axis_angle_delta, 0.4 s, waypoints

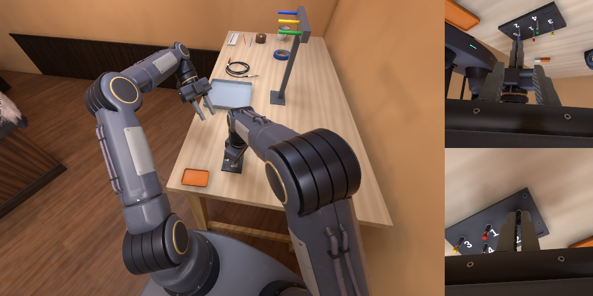R 421 147 38, 0 0 -100, -99 14 0, 5. L 493 300 164, -30 -64 -71, 90 -43 0, 36. Camera 42 34 627, 56 26 -79, 41 -91 0

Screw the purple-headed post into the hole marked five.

right position: 0.0 0.0 0.1; rotation: -0.01 0.00 -1.00 27.5; gripper: 1.6
left position: 0.0 0.0 0.0; rotation: 0.88 -0.25 0.40 0.7
